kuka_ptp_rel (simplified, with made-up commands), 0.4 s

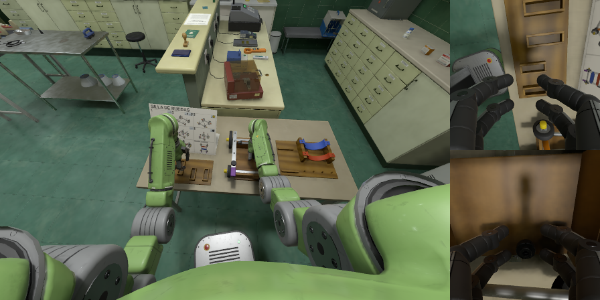R joints 4 19 15 61 139 117 148, 563 -243 28, -1 -3 -100, 98 -21 0, 38, tips 18 -27 146, 18 27 147, -18 27 147, -18 -27 147. L joints -7 -15 67 65 109 160 -83, 480 146 187, 0 0 -100, 94 -34 0, 29, tips 19 22 147, 18 -23 147, -18 -22 146, -18 23 147. Torso joints 811. Base. Head -8 56. Camera 104 -10 818, 55 -8 -83, -14 -99 0

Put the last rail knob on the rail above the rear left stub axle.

R: PTP_REL {A1 0.05, A2 0.61, A3 -1.17, A4 -1.03, A5 1.20, A6 -2.18, A7 0.69}
R: GRIP(38.5)
L: GRIP(28.8)
